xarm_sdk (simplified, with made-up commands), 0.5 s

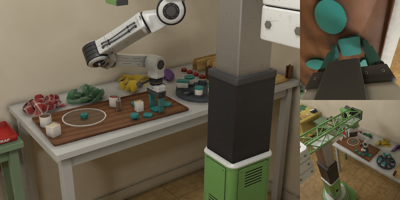R 564 -65 21, 0 0 -100, -100 -5 0, 67. Base. Camera -1069 922 810, 80 -47 -37, -51 -86 -3
arm.set_servo_cartesian([563.6, -64.7, 21.3, -180.0, -0.2, -87.1])
arm.set_gripper_position(607)
base.move(0.0, 0.0, 0.0)

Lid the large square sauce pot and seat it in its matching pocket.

arm.set_servo_cartesian([563.1, -65.5, 18.4, -180.0, -0.2, -87.0])
arm.set_gripper_position(390)
base.move(0.2, 0.2, 0.0)
